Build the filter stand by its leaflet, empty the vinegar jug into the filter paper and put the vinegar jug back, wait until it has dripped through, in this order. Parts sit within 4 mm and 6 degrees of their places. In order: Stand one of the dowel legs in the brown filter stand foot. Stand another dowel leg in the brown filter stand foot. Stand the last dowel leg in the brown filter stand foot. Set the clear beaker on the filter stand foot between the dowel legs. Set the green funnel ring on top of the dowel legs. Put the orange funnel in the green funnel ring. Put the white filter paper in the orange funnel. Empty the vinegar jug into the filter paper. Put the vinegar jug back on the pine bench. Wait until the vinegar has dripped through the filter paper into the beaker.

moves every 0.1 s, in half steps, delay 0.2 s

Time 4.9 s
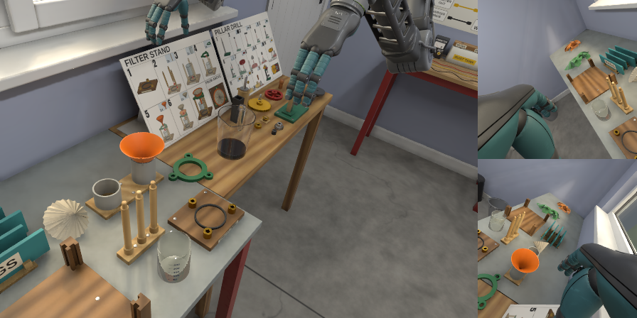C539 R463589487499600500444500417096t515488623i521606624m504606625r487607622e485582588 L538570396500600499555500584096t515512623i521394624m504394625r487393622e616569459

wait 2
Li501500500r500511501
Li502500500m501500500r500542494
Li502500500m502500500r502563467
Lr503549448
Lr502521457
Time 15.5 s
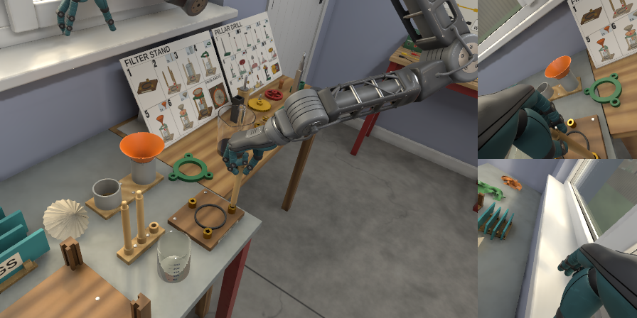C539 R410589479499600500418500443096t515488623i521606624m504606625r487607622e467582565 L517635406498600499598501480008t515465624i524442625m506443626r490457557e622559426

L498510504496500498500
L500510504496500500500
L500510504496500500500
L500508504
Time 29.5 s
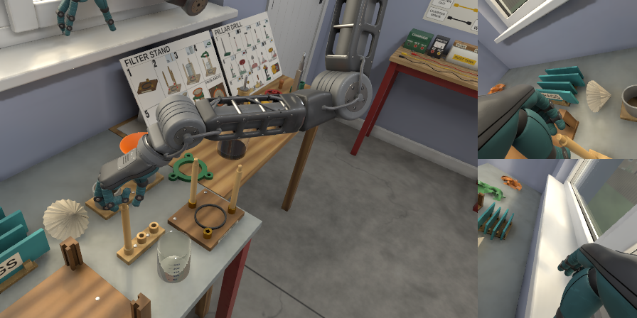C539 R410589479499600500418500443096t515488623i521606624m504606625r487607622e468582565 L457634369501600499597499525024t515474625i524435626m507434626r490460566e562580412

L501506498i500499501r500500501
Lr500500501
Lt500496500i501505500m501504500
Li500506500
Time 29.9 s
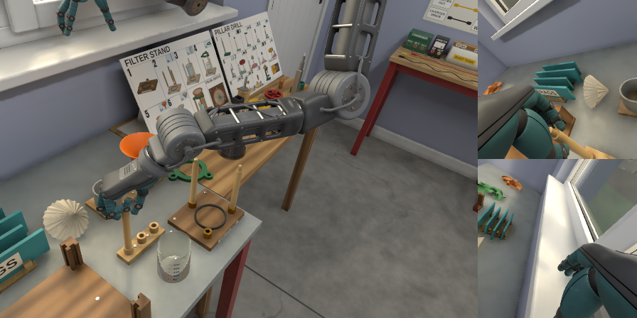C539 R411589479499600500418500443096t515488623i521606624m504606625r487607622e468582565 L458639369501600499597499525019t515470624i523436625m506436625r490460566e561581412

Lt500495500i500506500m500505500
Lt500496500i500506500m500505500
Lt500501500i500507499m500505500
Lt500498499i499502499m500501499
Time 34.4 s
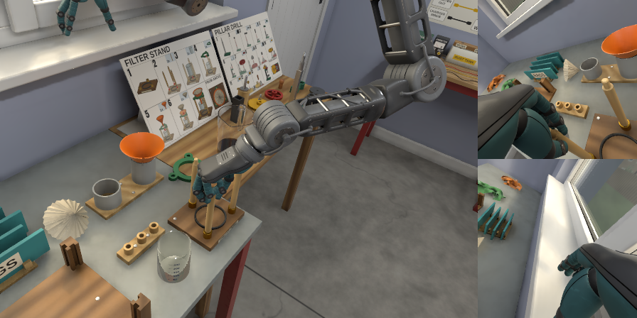C539 R410589479499600500418500443096t515488623i521606624m504606625r487607622e468582565 L501639385500600498597500525007t515465624i524444625m506441625r490457555e606572425

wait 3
Lt500493498i499503499m500504498
Lt500498500i500501500m500501500
Lt500501500i500499500m500499500
Lt500503500i500497500m500496500
Lt500505500i500493500m500494500r500500501
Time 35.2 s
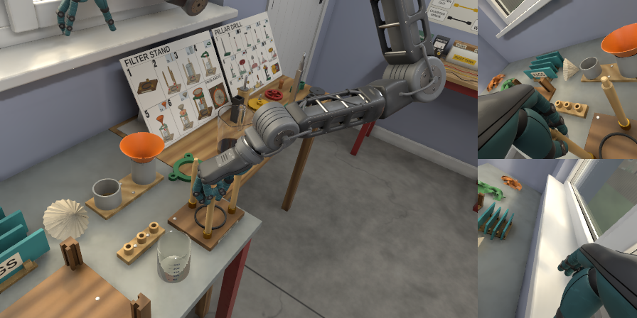C539 R410589479499600500418500443096t515488623i521606624m504606625r487607622e468582565 L501639385500600498597500525009t515466624i524444626m506441625r490457555e605573425

Lt500506500i500491500m500494500r500502505
Lt500503500i500494500m500497500r500503506
Lr500502506
L500498500t500506500i499494500m500494500r500500505
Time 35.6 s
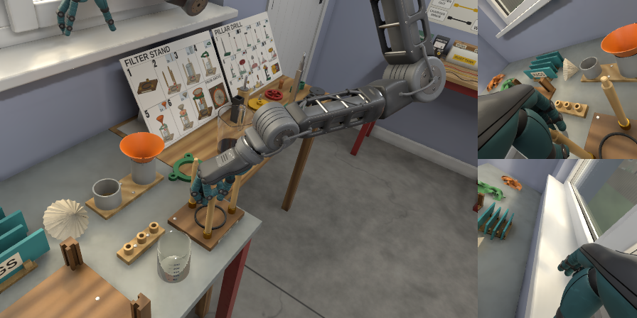C539 R410589479499600500418500443096t515488623i521606624m504606625r487607622e468582565 L501639385500600498597500525022t515472624i524436625m506434625r490459559e605573425

L500488500t500518500i499482500m501482500r500500504
L500476500t500529500i500472500m501472500r500500503
L500464500t500530500i500473500m500470500
L498458499t500521499
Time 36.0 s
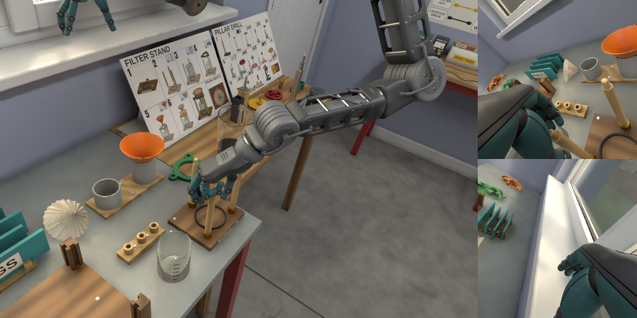C539 R410589479499600500418500443096t515488623i521606624m504606625r487607622e468582565 L501638385500600498597500525047t515483625i524422626m506422626r490460565e606572425

L495458493i500492499
L488464484i500496499
L476480469
L467494460
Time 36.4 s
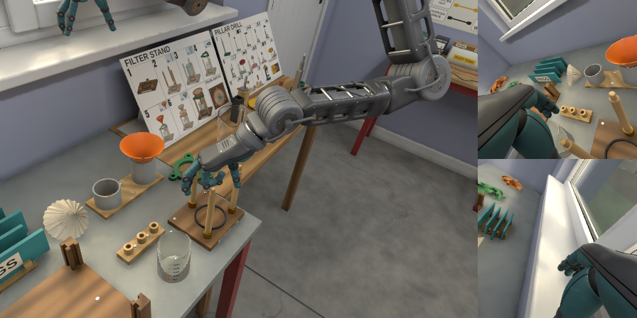C539 R411589479499600500418500443096t515488623i521606624m504606625r487607622e468582565 L500629384500600498597500525096t515509624i524399625m506397626r490460566e607571424

L465502456503502499500
L465504456
L465506456
L466508459
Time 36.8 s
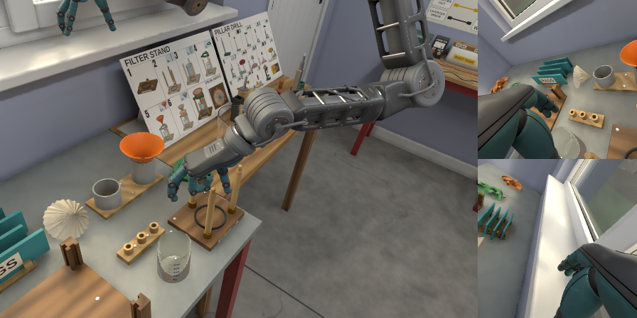C539 R411589479499600500418500443096t515488623i521606624m504606625r487607622e468582565 L494628376501600499597500524096t515510624i524397625m506397625r490460566e601572417

L467516460
L471526461
L476538469
L481546476
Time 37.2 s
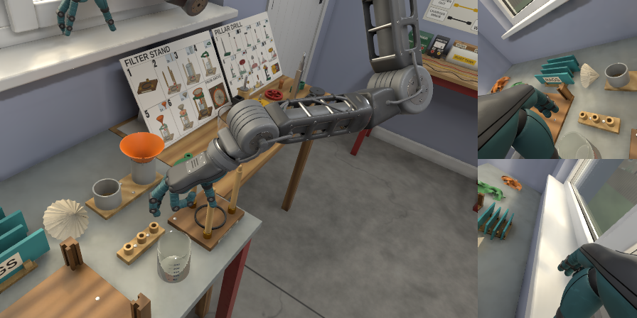C539 R411589479499600500418500443096t515488623i521606624m504606625r487607622e468582565 L487631367501600499597499524096t515510624i524397625m506397625r490460566e592574411

L488552484500500500500
L493552492
L497542496
L500530500
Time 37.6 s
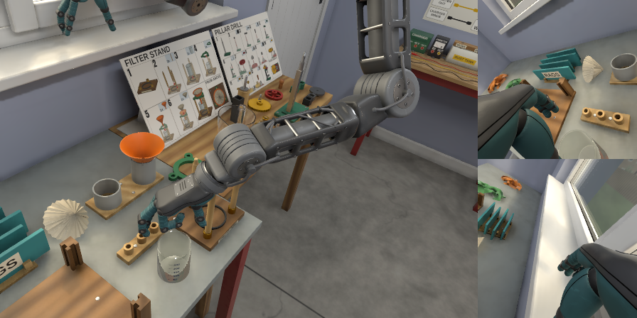C539 R410589479499600500418500443096t515488623i521606624m504606625r487607622e468582565 L483641363501600500597499524096t515510624i524397625m506397625r490460566e584576409

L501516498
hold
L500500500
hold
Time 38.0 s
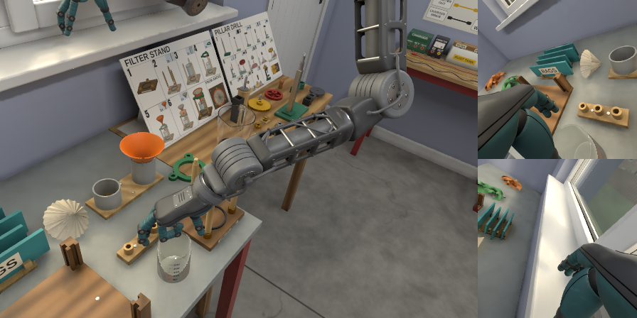C539 R410589479499600500418500443096t515488623i521606624m504606625r487607622e468582565 L483646362501600499597499524096t515510624i524397625m506397625r490460566e582577410

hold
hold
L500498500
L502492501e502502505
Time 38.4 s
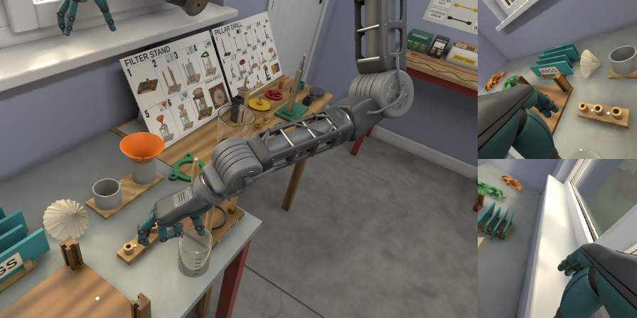C539 R410589479499600500418500443096t515488623i521606624m504606625r487607622e468582565 L483646362501600499597499524096t515510624i524397625m506397625r490460566e582577410

L508484502
L524482511
L542486516499500497500
L550496520
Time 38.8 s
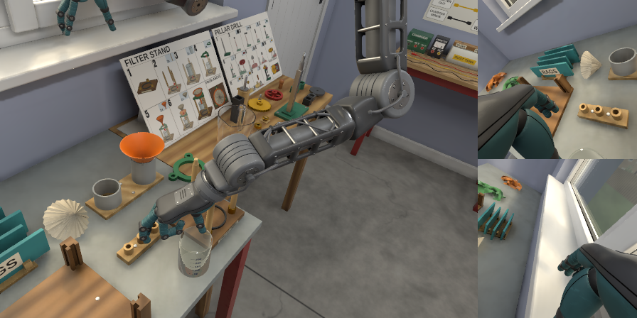C539 R410589479499600500418500443096t515488623i521606624m504606625r487607622e468582565 L484644363501600499597499524096t515510624i524397625m506397625r490460566e583577410

L545506518
L528514511
L510518503
hold
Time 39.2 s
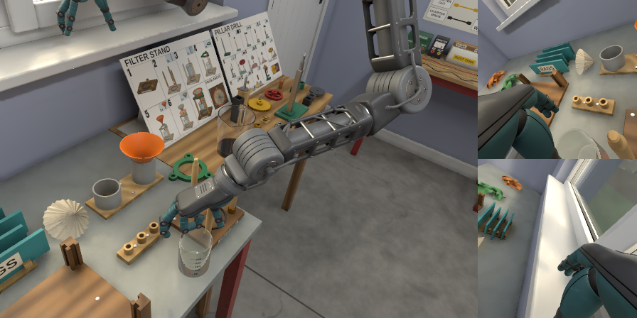C539 R411589479500600500418500443096t515488623i521606624m504606625r487607622e468582565 L494644367502600499597498524096t515510624i524397625m506397625r490460566e592575413

hold
L500500500
hold
L500502500
L500514500
L500526500t500494501i500506501m500505500
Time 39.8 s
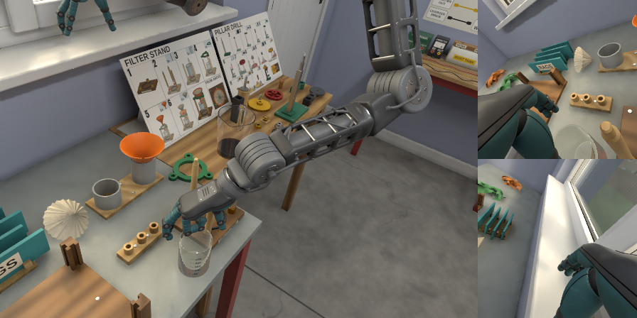C539 R410589479499600500418500443096t515488623i521606624m504606625r487607622e468582565 L494646367502600499597498524096t515510624i524397625m506397625r490460566e593575413

L500540500
L500548500i500504500m500505500
L500544500t500497500i500501500m500501500
L500534500t500493501i500503500m500503500r500500498
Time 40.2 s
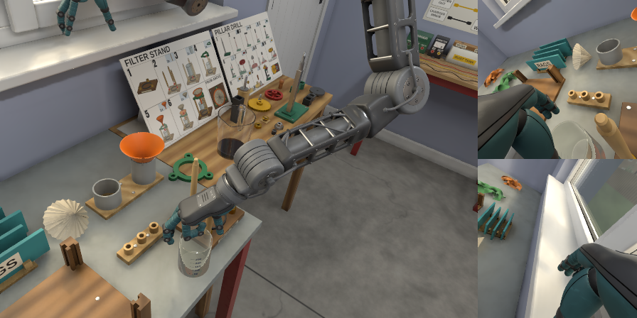C539 R411589479499600500418500443096t515488623i521606624m504606625r487607622e468582565 L494651367502600499597498524089t515505625i524402626m506401625r490460566e591575414

L501518498t500499500i500501500m500501500r500499500
Lt500502500i500499500r500500501
L500500500t500504499r500500501
Lt500498500i500504500m500505500
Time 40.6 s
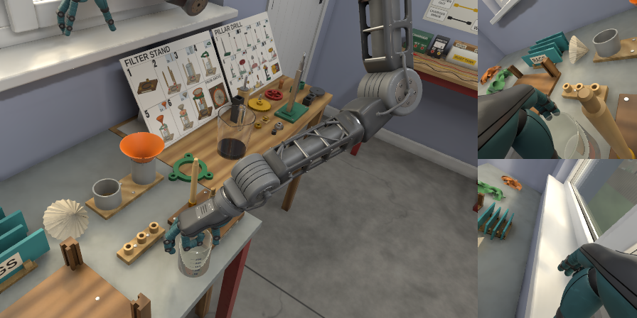C539 R410589479499600500418500443096t515488623i521606624m504606625r487607622e468582565 L494658367502600499597498524081t515500625i524405626m506403625r490460565e589577414

Lt500497500i500504500
Lt500497500i500504500m500505500
Lt500497500i500504500m500505500
Lm500505500
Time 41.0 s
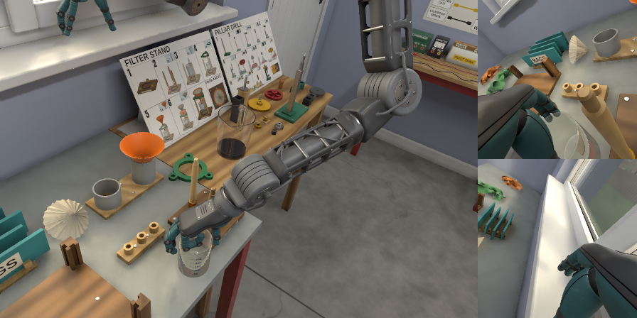C539 R410589479499600500418500443096t515488623i521606624m504606625r487607622e468582565 L494658367502600499597498524078t515500625i524407626m506408625r490460566e589577414

Lt500497500i500504500m500505500
Li500504500m500505500
Lt500501500m500505500
Lt500502500i500504500m501500500
Li500504500
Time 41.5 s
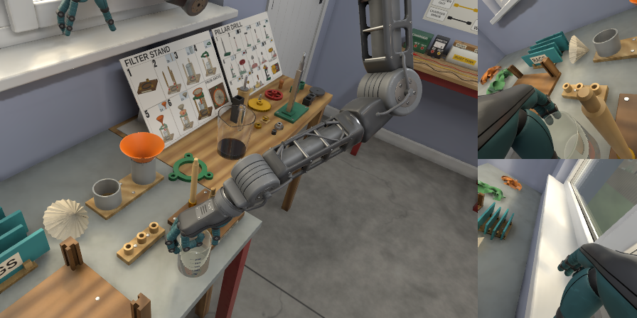C539 R410589479499600500418500443096t515488623i521606624m504606625r487607622e468582565 L494658367502600499597498524070t515498625i524412626m506414626r490460566e589577414

Lt500501500i500504500
Lt500498500i500500499m500502500
Lt501492501i500501500m500505500r500500498
Lt501487501i500503500m499507499r500500497
Li499505500r500500497
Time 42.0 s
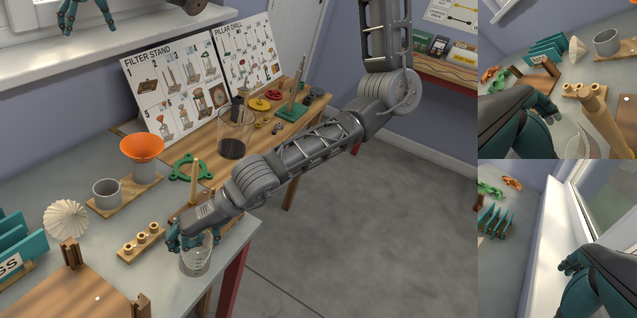C539 R410589479499600500418500443096t515488623i521606624m504606625r487607622e468582565 L494658367502600499597498524070t515500625i524415625m507415626r490460566e589577414

Lt500490500i499506500m500506499r500500497
Lr500500497
Lr500500497
Lr500499497
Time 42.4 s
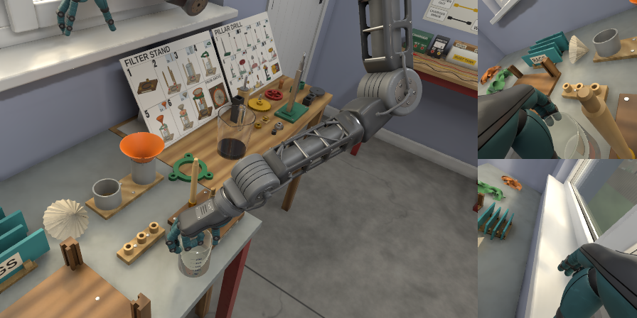C539 R410589479499600500418500443096t515488623i521606624m504606625r487607622e468582565 L494658367502600499597498524067t515498625i523416625m506416626r490460562e589577414

L500498500
L500486500r500499497
L500468500
L500442500
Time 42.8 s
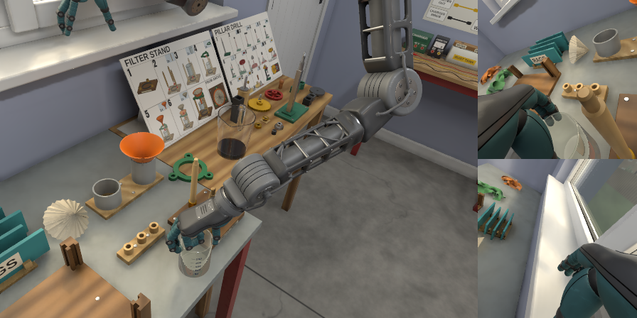C539 R410589479499600500418500443096t515488623i521606624m504606625r487607622e468582565 L494658367502600499597498524067t515498625i523416625m506416625r490459558e589577414

L498422499r500499499
L497410501e524488497
L499406502
L499406502500500500500
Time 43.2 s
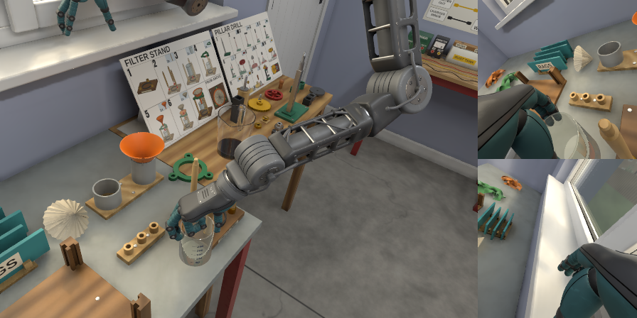C539 R410589479499600500418500443096t515488623i521606624m504606625r487607622e468582565 L494644367502600499597498524067t515498625i523416625m506416625r490458556e593575413

L500406500
L497406501
L498408504
L501410512500502500500
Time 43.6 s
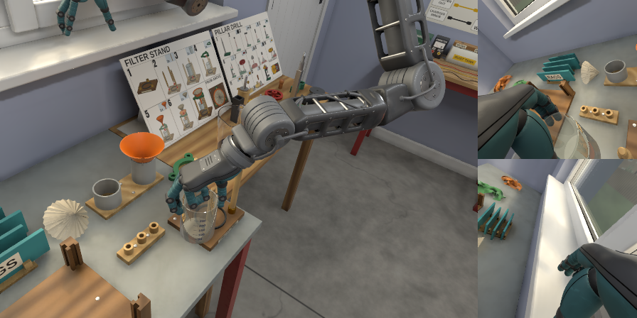C539 R410589479500600500418500443096t515488623i521606624m504606625r487607622e468582565 L494624367502600499597499524067t515498625i523416625m506416625r490457556e597571411

L505418528500506500500
L516446559500510500500
L522476589500516500500e538492527
L526498607501520498500e543494539
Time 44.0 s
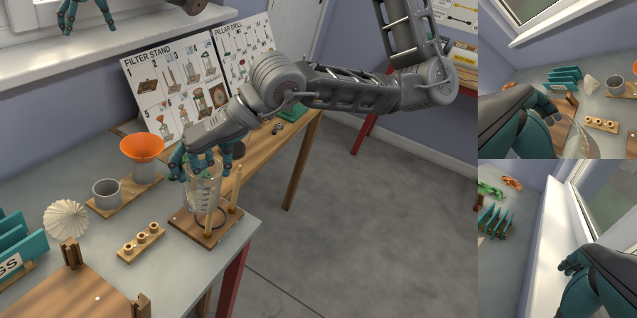C539 R410589479499600500418500443096t515488623i521606624m504606625r487607622e468582565 L494606371501600498598499522067t515498625i523416625m506416625r490457556e600567407

L526508607501520498500
L524530595503518499500
L521554579502516501500
L512582545t499490501i500505500
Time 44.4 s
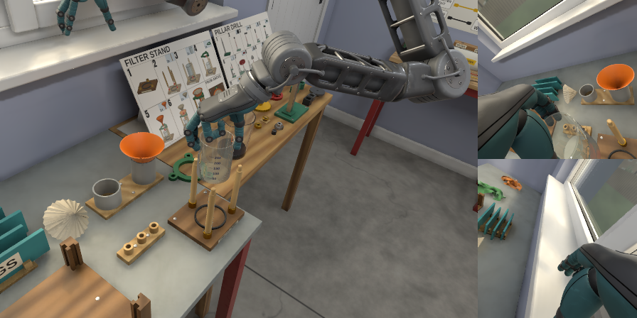C539 R410589479500600500418500443096t515488623i521606624m504606625r487607622e468582565 L500606393502600498600498508067t515498625i523416625m506416625r490457556e609565414

L505602516500504500500
L502610501
L501610498
L502606496e479524518
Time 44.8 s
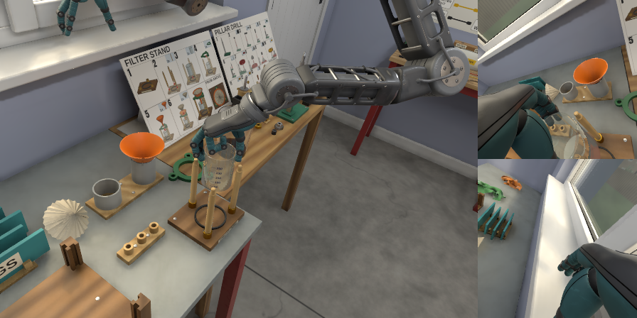C539 R410589479499600500418500443096t515488623i521606624m504606625r487607622e468582565 L502625401502600498600498502067t514498625i524416626m506416625r490457556e612566421

L501596498
L501572498
L501544498
L501520498t501489500
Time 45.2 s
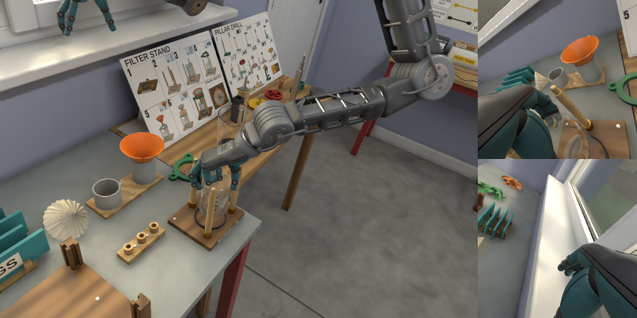C539 R410589479499600500418500443096t515488623i521606624m504606625r487607622e467582565 L503646401502600499600498502067t514498625i524416626m507416625r490457556e608570424

hold
hold
hold
L496506500502500501500
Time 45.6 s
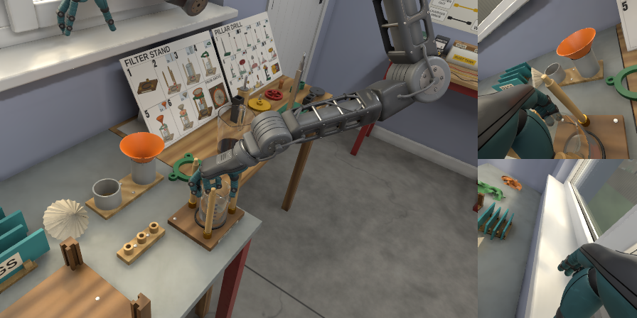C539 R410589479499600500418500443096t515488623i521606624m504606625r487607622e467582565 L503650401502600498600498502067t514498625i524416626m507416625r490457556e607572424

L494514499
L494516499502500501500
L497514501t501492501i499504500m500504500
Lt500497500i500501500m500501500
Lt500501500i500499500m500499500
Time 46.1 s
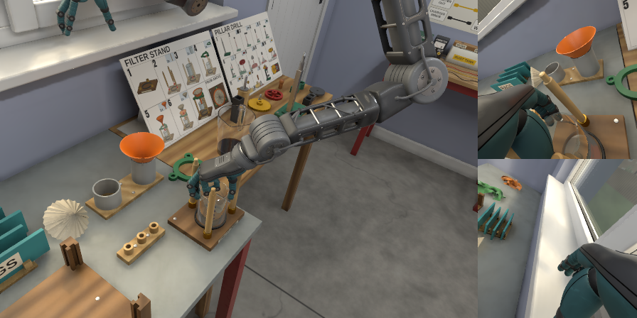C539 R410589479499600500418500443096t515488623i521606624m504606625r487607622e467582565 L502653401501600499600499502067t514498625i524416626m507416625r490457556e605572424

Lt500503500i500497500m500497500
Lt500505500i500495500m500495500
Lt500505500i500490500m500490500r500502504
Lt501501500i500492500r500503506
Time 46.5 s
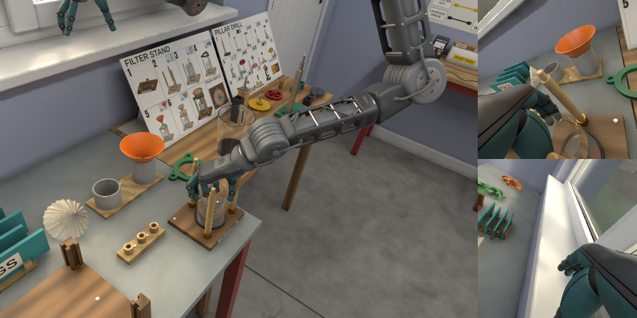C539 R410589479499600500418500443096t515488623i521606624m504606625r487607622e467582565 L502653401501600500600499502071t514500624i524415626m507414626r490457556e605573424

Lt501497500m500496500r500502507
Lr500500506
hold
hold
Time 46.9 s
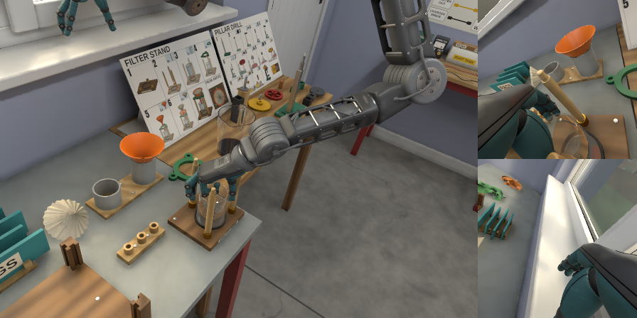C539 R410589479499600500418500443096t515488623i521606624m504606625r487607622e467582565 L502653401501600500600499502083t515503625i524405626m507405626r490460562e605572424

L500486500r500500501
L500468500
L500444500
L500424500
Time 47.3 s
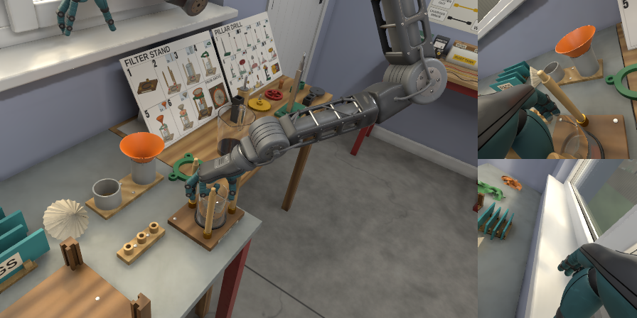C539 R410589479499600500418500443096t515488623i521606624m504606625r487607622e467582565 L502652401501600500600499502081t515501624i524405626m507405626r490460566e605572424

L500410500
L499406502e517484493
L497408505
L497416514500502500500t500495500i500505500m500505500
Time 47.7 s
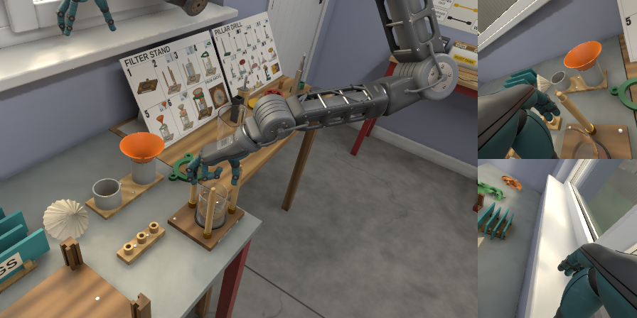C539 R410589479500600500418500443096t515488623i521606624m504606625r487607622e467582565 L502638401501600499600499502081t515501624i524405626m507405626r490460566e610569422

L496450541500510500500t500488500i500511500m500511500
L493490571501516498500t500489500i500511500m500511500
L492532587501520498500t500499500i500499500m500501500
L490560586500520500500t500494500i500502500m500503499r500500499
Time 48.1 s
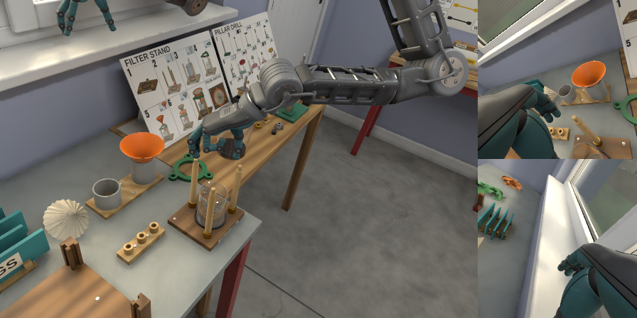C539 R411589479500600500418500443096t515488623i521606624m504606625r487607622e468582565 L501621405501600499600499500070t515495625i524411626m507411626r490460566e612566421

L491574584500520500500t500499500i500501500r500501500
L493574585500520500500t500495500i500505500m500505500r500500499e483522532
L492576582502520501500t500500499m500501501r500500501e480522532
L491578579502518501500t500497500i500501500m500501500r500499500
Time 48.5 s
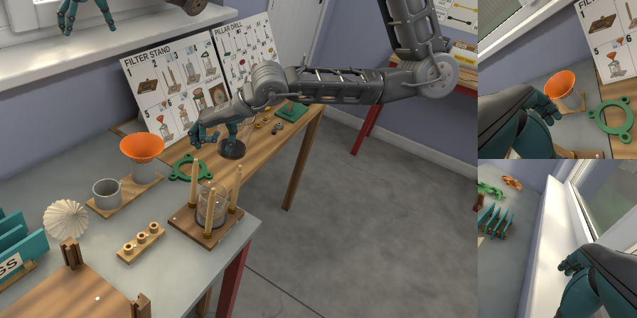C539 R411589479499600500418500443096t515488623i521606624m504606625r487607622e467582565 L499632423502600499599498485057t515488625i524415626m507417625r490460565e610569426

L493586567500516500500t500501500i500501500m500499500r500500501
L495594554500514500500
L497598535
L497592521500504500500
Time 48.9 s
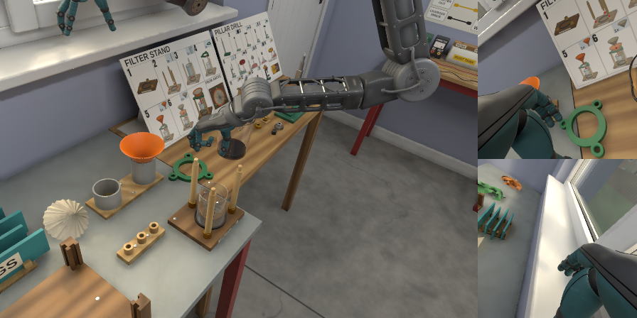C539 R410589479499600500418500443096t515488623i521606624m504606625r487607622e468582565 L498649439502600499596498472054t515487624i524418626m507419625r490460566e605574432

L500570509
L500544500
L501520498
L500506500
